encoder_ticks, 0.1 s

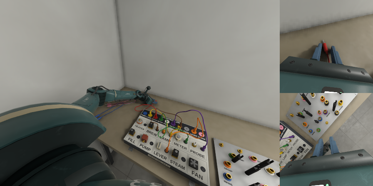R joints 115 61 -112 139 -97 84 -79, 350 -228 187, 24 -10 -97, -40 -92 -1, 22. L joints 62 50 -86 58 -52 17 -52, 664 365 16, 74 -32 -59, -40 -92 0, 30. Torso joints 441. Base. Head 40 34. Camera 97 57 537, 63 53 -56, 64 -76 0
3355,2739,778,3629,946,3000,1148,22,2749,2619,1069,2712,1459,2240,1457,30,441,0,0,2048,2505,2439

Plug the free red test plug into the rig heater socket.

3354,2738,778,3629,946,2999,1148,22,2746,2618,1072,2709,1461,2240,1454,30,441,0,0,2048,2504,2439
